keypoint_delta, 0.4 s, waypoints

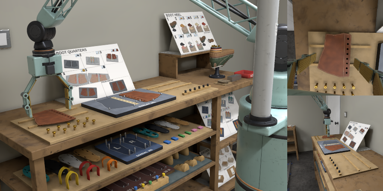R -412 426 1370, 0 100 0, 80 0 61, 158. Camera 477, -1 26 97, 100 2 0

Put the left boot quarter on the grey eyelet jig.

R500520500500500500500501500
